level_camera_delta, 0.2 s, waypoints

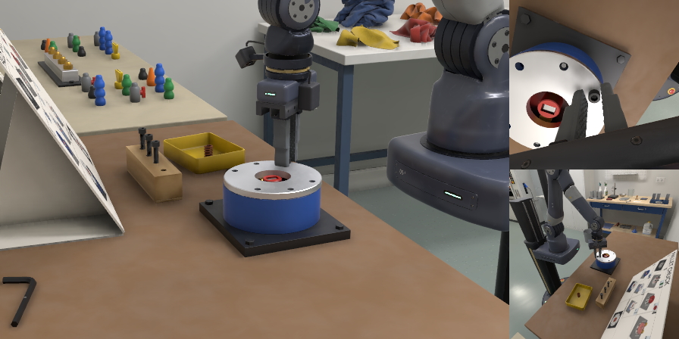R 49 381 1170, 0 100 1, 46 -1 89, 19. Base. Camera 1329, 0 33 95, 100 0 0

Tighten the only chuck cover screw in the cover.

R500499501499445500500 B500500500
